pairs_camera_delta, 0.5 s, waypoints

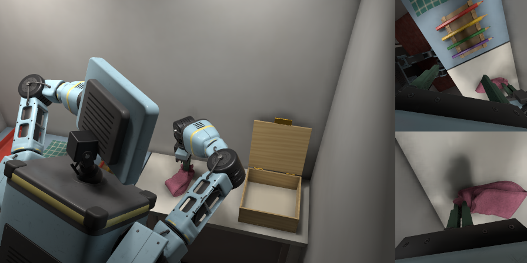R -42 143 1462, 2 76 65, -33 62 -71, 5. L -281 87 1322, 1 77 64, 81 -38 45, 100. Base. Camera 1072, -1 -77 -64

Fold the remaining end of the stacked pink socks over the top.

R: position x=-6 y=-15 z=-31 rotation rx=+5.3 ry=+0.6 rz=-1.9 grip=-5 | L: position x=+0 y=+0 z=+0 | base forward=+0 left=+0 turn_left=+0.0
